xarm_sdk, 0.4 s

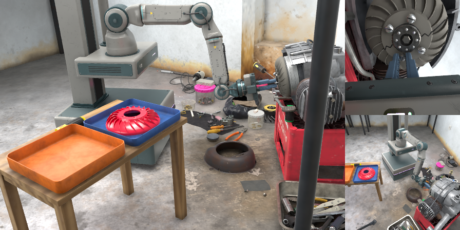R 762 -42 394, 98 12 17, -18 5 98, 12. Base. Camera 745 -1589 952, -25 87 -42, 97 25 -6
arm.set_servo_cartesian([762.2, -42.4, 393.7, 80.1, 4.2, 96.4])
arm.set_gripper_position(95)
base.move(0.0, 0.0, 0.0)

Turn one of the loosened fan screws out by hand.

arm.set_servo_cartesian([762.1, -43.4, 393.1, 80.2, -0.1, 96.8])
arm.set_gripper_position(61)
base.move(-0.1, 0.0, 0.0)
